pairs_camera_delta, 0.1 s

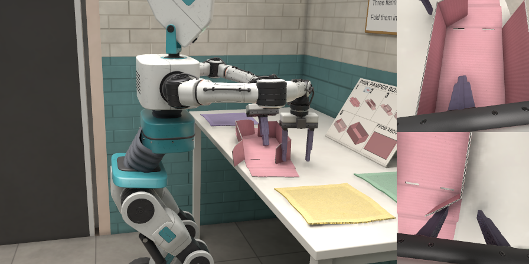R 359 94 1555, -1 96 27, 100 0 2, 75. L 282 45 1764, 9 98 -16, -98 5 -20, 0. Base. Camera 536, 1 -96 -27

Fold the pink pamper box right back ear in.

R: position x=-11 y=-5 z=+18 rotation rx=-0.1 ry=-0.2 rz=+0.3 grip=+1 | L: position x=+0 y=+6 z=+3 rotation rx=+0.4 ry=-0.1 rz=+0.3 grip=+1
